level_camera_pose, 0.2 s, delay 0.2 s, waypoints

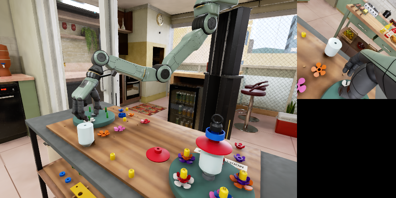R -261 254 641, 10 98 14, -58 17 -80, 41, tips 20 26 149, 31 86 150, 9 86 150, -13 49 79. Base. Camera 345, 1 26 96, 100 -3 0
R435564410510598514442517420041t500500500i500500500m500500500r500500500 B500500500

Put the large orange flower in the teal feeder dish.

R438564408512598512430517431041r500500499
